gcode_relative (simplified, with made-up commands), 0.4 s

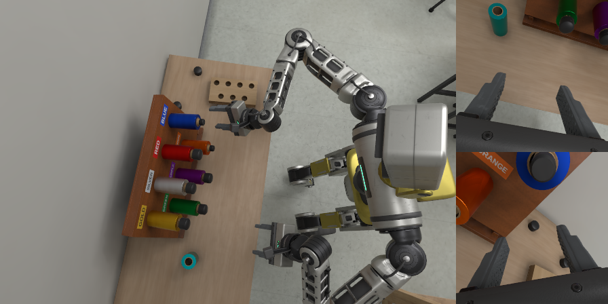R 512 -283 223, 78 -33 -53, 20 -68 71, 60. L 429 137 285, 57 -16 -81, -23 -97 3, 64. Base. Camera 511 85 1228, -2 -23 -97, -99 12 0

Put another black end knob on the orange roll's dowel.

T1 G91 G1 X15.4 Y-89.3 Z-43.5 A12.9 B5.1 C-9.1 S60.1
